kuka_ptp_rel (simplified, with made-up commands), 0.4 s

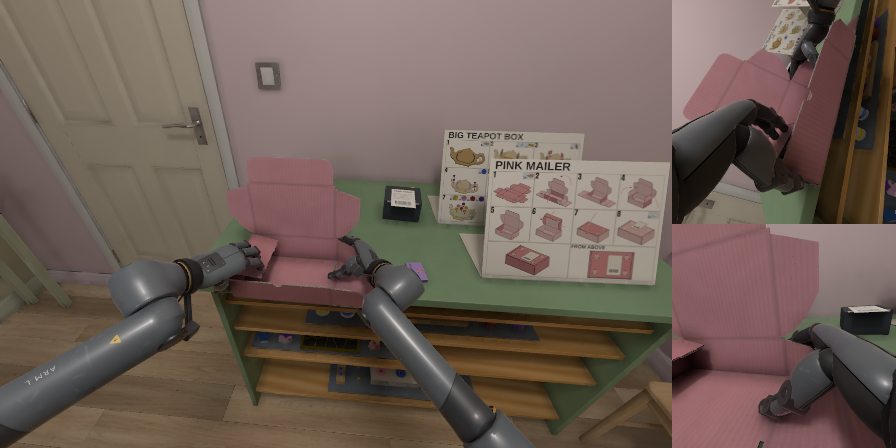R joints 20 16 -29 95 6 -34 67, 681 -23 829, 37 68 -63, 92 -22 31, 74, tips 22 2 124, 28 93 124, 6 92 124, -16 86 121. L joints 14 66 -29 125 34 -33 6, 593 198 868, 54 1 -84, -57 74 -36, 66, tips 16 -6 124, 27 -89 125, 6 -88 125, -16 -88 121. Torso joints 548. Base. Camera 137 -3 1321, 82 -2 -57, -3 -100 0

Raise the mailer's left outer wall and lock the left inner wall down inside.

R: PTP_REL {A1 -0.08, A2 -0.83, A3 -0.27, A4 -3.17, A5 -2.01, A6 2.53, A7 -0.98}
R: GRIP(74.5)
L: PTP_REL {A1 13.29, A2 8.13, A3 -7.89, A4 -3.85, A5 26.62, A6 -0.95, A7 -13.16}
L: GRIP(65.4)
